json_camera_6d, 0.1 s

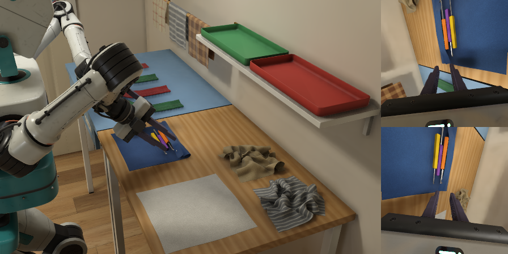R -72 45 1331, 65 48 59, 65 -75 -12, 32. L -157 -53 1503, 65 47 59, -65 75 11, 32. Base. Camera 1554, 0 -87 -50
{"right": {"position": [-0.072, 0.045, 1.331], "rotation": [-0.386, -0.461, 0.799, 0.654, -0.748, -0.115], "gripper": 0.032}, "left": {"position": [-0.157, -0.053, 1.503], "rotation": [0.393, 0.461, -0.796, -0.651, 0.750, 0.113], "gripper": 0.032}, "base": [0.000, 0.000, 0.000]}

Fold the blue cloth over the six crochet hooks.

{"right": {"position": [-0.077, 0.044, 1.328], "rotation": [-0.387, -0.463, 0.797, 0.659, -0.744, -0.112], "gripper": 0.032}, "left": {"position": [-0.161, -0.056, 1.500], "rotation": [0.394, 0.459, -0.796, -0.659, 0.745, 0.104], "gripper": 0.032}, "base": [0.000, 0.000, 0.000]}
